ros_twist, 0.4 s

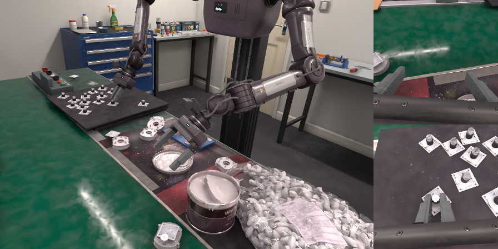R 401 -425 59, 64 -3 -77, -6 -100 0, 14. L 644 163 118, 71 -30 -64, -39 -92 0, 110. Base. Camera 1128 623 557, -70 -56 -45, -65 76 5

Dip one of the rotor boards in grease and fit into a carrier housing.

right_twist: {linear: {x: 0.001, y: 0.004, z: 0.047}, angular: {x: 0.02, y: -0.01, z: -0.01}}
right_gripper: {position: 0.007}
left_twist: {linear: {x: 0.000, y: 0.000, z: 0.000}, angular: {x: 0.00, y: 0.00, z: 0.00}}
left_gripper: {position: 0.110}
cmd_vel: {linear: {x: 0.000, y: 0.000}, angular: {z: 0.000}}
